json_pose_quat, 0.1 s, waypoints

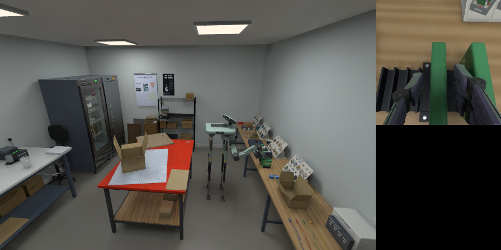R 681 -256 930, 60 -2 -80, -2 -100 1, 44. Base. Camera -295 -2616 2255, -8 94 -33, 100 8 0
{"arm": {"position": [0.681, -0.256, 0.930], "rotation": [0.006, 0.949, -0.007, 0.314], "gripper": 0.044}, "base": [0.000, 0.000, 0.000]}

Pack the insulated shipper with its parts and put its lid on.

{"arm": {"position": [0.681, -0.257, 0.931], "rotation": [0.006, 0.949, -0.006, 0.315]}}
